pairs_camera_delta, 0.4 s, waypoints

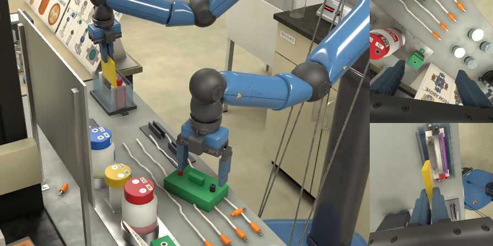R -254 -216 1916, 0 78 63, 87 -31 39, 9. L 40 111 1327, -3 84 55, 86 30 -41, 94. Base. Camera 1085, 3 -84 -55

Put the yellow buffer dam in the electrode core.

R: position x=-16 y=-34 z=+42 rotation rx=+0.8 ry=+0.2 rz=-0.2 grip=-9 | L: position x=+0 y=+0 z=+0 | base forward=+0 left=+0 turn_left=+0.0
